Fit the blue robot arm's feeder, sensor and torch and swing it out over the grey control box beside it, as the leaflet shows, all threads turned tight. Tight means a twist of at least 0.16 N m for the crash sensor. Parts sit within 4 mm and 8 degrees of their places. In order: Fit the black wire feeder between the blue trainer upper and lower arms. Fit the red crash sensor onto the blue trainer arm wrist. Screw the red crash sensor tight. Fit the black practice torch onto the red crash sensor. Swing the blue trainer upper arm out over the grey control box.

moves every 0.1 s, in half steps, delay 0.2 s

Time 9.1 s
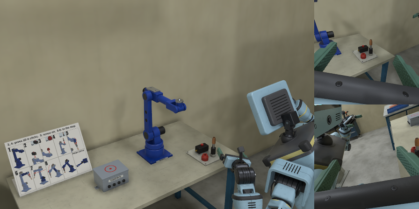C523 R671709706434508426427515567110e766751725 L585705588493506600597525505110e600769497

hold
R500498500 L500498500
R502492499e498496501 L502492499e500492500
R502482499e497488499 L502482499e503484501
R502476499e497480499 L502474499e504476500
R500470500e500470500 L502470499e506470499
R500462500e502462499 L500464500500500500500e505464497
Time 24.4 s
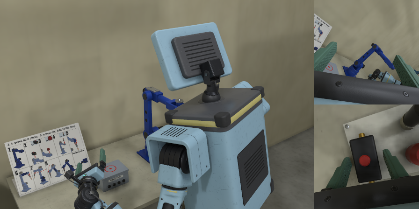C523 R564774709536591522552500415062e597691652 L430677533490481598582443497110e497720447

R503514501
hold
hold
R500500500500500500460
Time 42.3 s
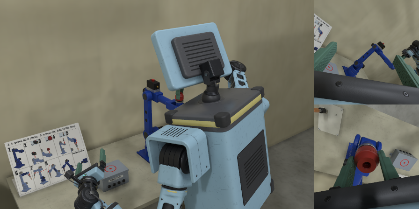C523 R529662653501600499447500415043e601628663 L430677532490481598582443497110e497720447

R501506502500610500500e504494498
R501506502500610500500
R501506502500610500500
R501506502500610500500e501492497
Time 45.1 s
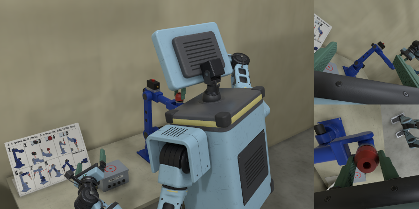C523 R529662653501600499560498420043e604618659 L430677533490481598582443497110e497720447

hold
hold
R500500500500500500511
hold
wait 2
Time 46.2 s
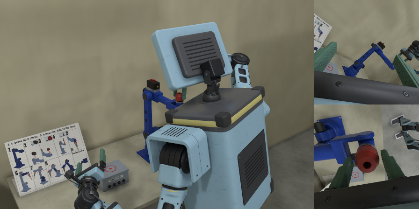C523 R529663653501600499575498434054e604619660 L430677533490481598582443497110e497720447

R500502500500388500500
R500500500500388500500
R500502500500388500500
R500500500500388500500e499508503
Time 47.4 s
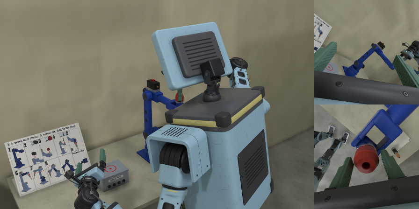C523 R529663653501600498480502598054e603624661 L430676533490481598582443497110e497720447

R500500500500388500500
R500500500500388500500e498502501
R500500500500390500500
R500500500500390500500
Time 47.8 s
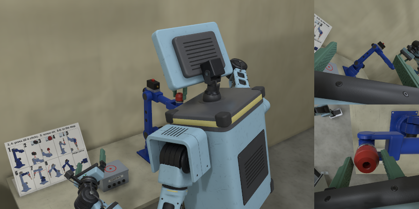C523 R529663653501600499414502550054e602626662 L430677533490481598582443497110e497720447

R500500500500388500500
R500500500500390500500e498504501
R500500500500426500500
R500500500500470500500
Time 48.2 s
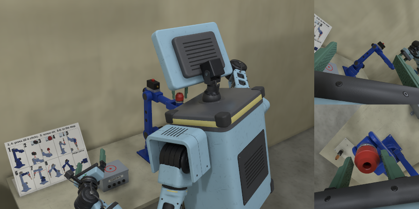C523 R529663653501600499405501470054e602628662 L430677533490481598582443497110e497720447

hold
R500500500499500498460
R500500500500502500460
R500500500500500500460
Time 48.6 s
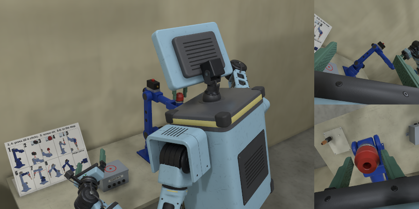C523 R529663653501600499414500449052e602628662 L430677533490481598582443497110e497720447

R500500500500500500490
R500500500500504500490
R500500500500538500490
R500502500500582500500
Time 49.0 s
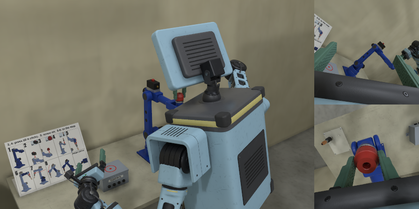C523 R529663653501600499414500449043e602628662 L430677533490481598582443497110e497720447

R501502502500606500500e503488496
R501502502500610500500
R501502502500612500500
R501500502500612500500
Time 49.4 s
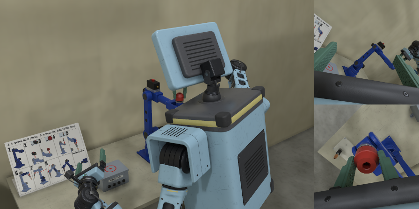C523 R529663653501600498400501507043e602626662 L430677533490481598582443497110e497720447

R501500502500612500500e501490497
R501500502499612498500
R501500502499612498500
R501500502499612498500e503488496
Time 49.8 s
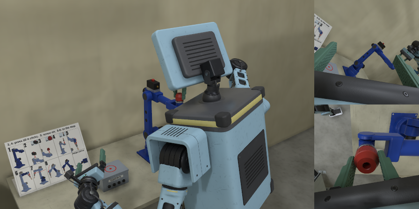C523 R529663653501600499447502585043e603625662 L430677533490481598582443497110e497720447

R503500501499612498500
R503500501499612498500
R503500501499612498500
R501500502500612500500e501492497
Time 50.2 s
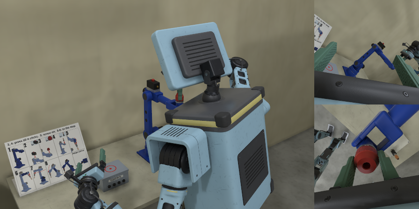C523 R529663653501600499527501596043e603623661 L430677533490481598582443497110e497720447

R501500502500612500500
R501500502500612500500e505486496
R503500501500612500500
R503500501500612500500
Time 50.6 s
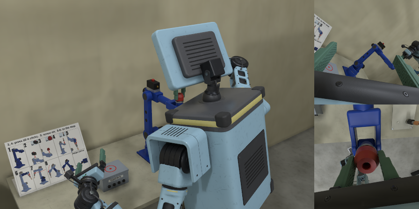C523 R529663653501600499585500553043e604621661 L430677533490481598582443497110e497720447

R503500501500612500500
R501500502500612500500e500486496
R501500502500612500500
R501500502500608500500
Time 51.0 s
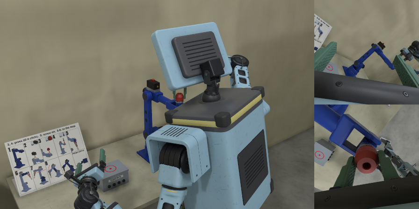C523 R529663653501600499596499473043e604620660 L430677533490481598582443497110e497720447

R503500501500574500500
R503500501500530500500
hold
hold
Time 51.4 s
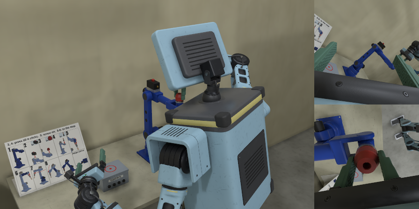C523 R529663653501600499561498421043e604619660 L430677533490481598582443497110e497720447

R501500502499500498511
hold
hold
hold
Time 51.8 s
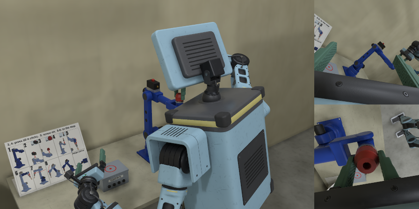C523 R529663653502600498560498420054e604619660 L430677533490481598582443497110e497720447

R499500498500482500500
R499500498500438500500e500498500
R500500500500404500500
R500500500500390500500
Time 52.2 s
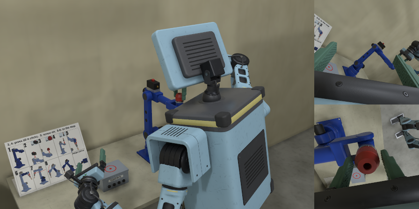C523 R529663653502600498575498434054e604619660 L430677533490481598582443497110e497720447

R500500500500388500500
R500500500498388501500e499508503
R500500500500388500500
R500500500500390500500
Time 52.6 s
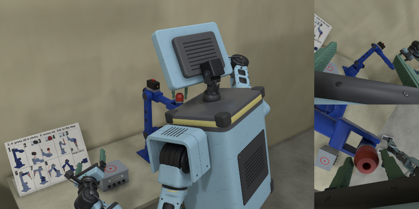C523 R529663653502600499600498500054e603621660 L430677533490481598582443497110e497720447

R500502500500390500500
R500500500500388500500e501506502
R500500500500388500500
R500500500498388501500
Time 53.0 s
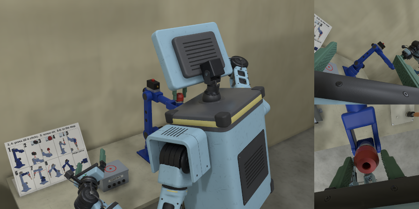C523 R529663653502600499567500574054e603623661 L430677533490481598582443497110e497720447

R500502500498388501500e501506502
R500500500500388500500
R500498500500388500500
R500500500500390500500
